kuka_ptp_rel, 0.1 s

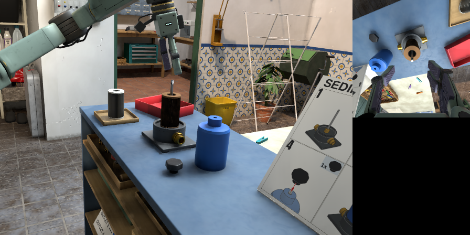R joints -15 113 67 85 -102 -103 -44, 691 -294 232, 21 -14 -97, 53 85 -1, 78. Torso joints 581. Base. Camera 77 -919 371, 68 66 -32, 71 -70 7

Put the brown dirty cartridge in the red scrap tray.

PTP_REL {A1 0.03, A2 -0.09, A3 0.07, A4 -0.06, A5 0.10, A6 0.05, A7 0.08}
